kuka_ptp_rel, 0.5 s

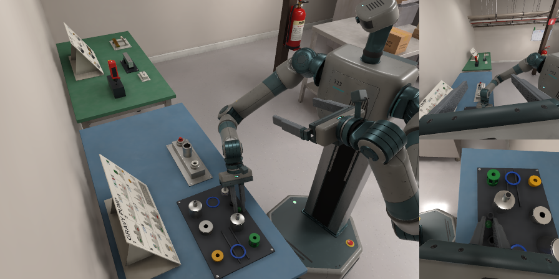R joints 35 33 -45 110 -124 80 -13, 583 -108 22, 21 43 -88, 90 -43 0, 21. L joints 74 24 -24 95 -60 88 -20, 547 38 577, -24 -92 -31, -97 22 9, 128. Torso joints 799. Base. Camera 1185 405 1076, -50 -57 -65, -75 66 -1

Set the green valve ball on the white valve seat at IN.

R: PTP_REL {A1 2.28, A2 0.65, A3 1.04, A4 2.64, A5 2.00, A6 3.19, A7 2.65}
R: GRIP(0.0)
